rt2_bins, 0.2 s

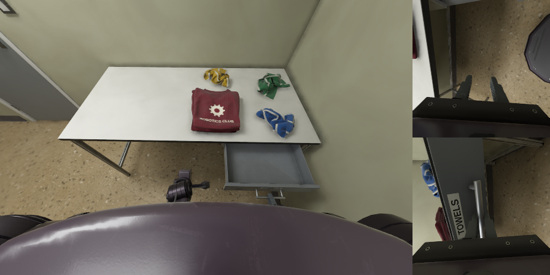R 244 -327 714, 90 -2 -43, -43 1 -90, 12. L 316 88 811, 50 0 -87, -87 0 -50, 39. Base. Head 0 57. Camera 121 -1 1477, 54 0 -84, 0 -100 0

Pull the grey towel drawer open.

0 124 128 128 128 128 128 255 128 128 128 128 128 128 164 128 128 128 128 128
